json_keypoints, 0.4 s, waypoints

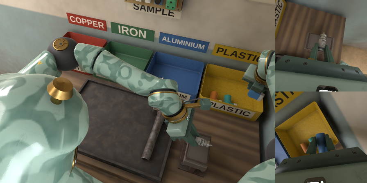R 735 -360 133, 42 -9 -90, -21 -98 0, 28. L 432 -216 129, 7 -57 -82, -99 -11 0, 21. Base. Camera 86 -189 711, 58 29 -76, 45 -89 0
{"right": {"points": [684.7, -349.4, 241.2, 740.1, -336.4, 132.8, 730.1, -383.6, 132.8]}, "left": {"points": [423.9, -147.6, 227.8, 411.5, -217.7, 129.1, 452.0, -213.3, 129.3]}, "base": [0.0, 0.0, 0.000]}

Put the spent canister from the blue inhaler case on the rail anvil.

{"right": {"points": [688.3, -353.3, 240.9, 742.8, -347.4, 132.4, 733.9, -384.7, 132.7]}, "left": {"points": [423.8, -147.3, 227.9, 421.6, -216.4, 129.3, 441.5, -214.2, 129.4]}, "base": [0.0, -0.1, 0.000]}
